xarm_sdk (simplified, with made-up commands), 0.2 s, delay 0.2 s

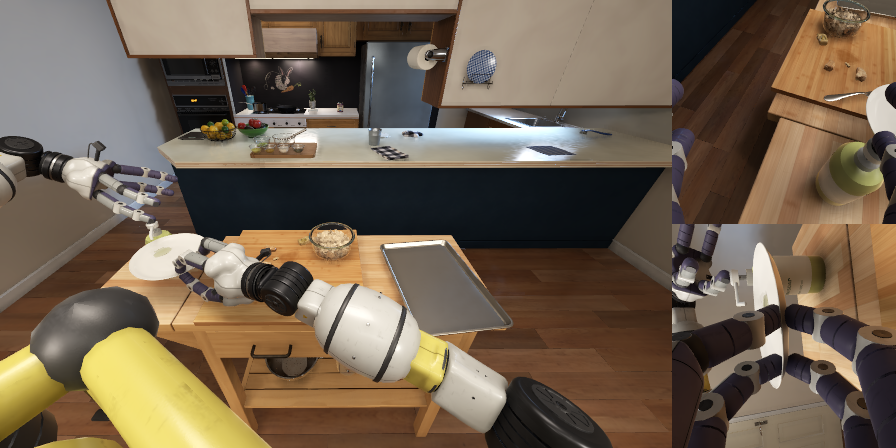R 380 660 127, -8 97 -22, 3 -22 -98, 0, tips 29 -10 233, 29 12 234, -29 12 234, -29 -11 234. L 484 969 214, 65 -59 -48, -64 -76 8, 202, tips 30 117 235, 29 -116 235, -29 -117 235, -29 117 235. Camera 145 47 602, 71 45 -54, 53 -85 0
right.set_servo_cartesian([380.1, 660.0, 126.5, -102.8, -0.6, 5.1])
right.set_gripper_position(0)
right.move_thumb(29.3, -10.4, 233.4)
right.move_index(29.5, 11.7, 233.7)
right.move_middle(-29.5, 11.9, 233.8)
right.move_ring(-29.5, -10.5, 233.6)
left.set_servo_cartesian([483.6, 968.6, 214.3, 171.0, -60.9, -32.2])
left.set_gripper_position(850)
left.move_thumb(30.0, 116.8, 234.9)
left.move_index(29.5, -116.2, 234.9)
left.move_middle(-29.5, -116.8, 235.0)
left.move_ring(-29.5, 116.8, 234.7)

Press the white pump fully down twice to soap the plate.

right.set_servo_cartesian([380.2, 660.4, 127.0, -102.3, -0.6, 5.1])
right.move_thumb(29.5, 24.5, 213.0)
right.move_index(29.5, -38.2, 201.7)
right.move_middle(-29.5, -39.0, 201.8)
right.move_ring(-29.5, 38.3, 202.1)
left.set_servo_cartesian([480.2, 965.0, 253.0, 180.8, -61.2, -40.7])
left.move_thumb(29.9, 116.7, 234.9)
left.move_index(29.5, -116.5, 234.8)
left.move_middle(-29.5, -116.1, 235.0)
left.move_ring(-29.5, 110.9, 237.0)
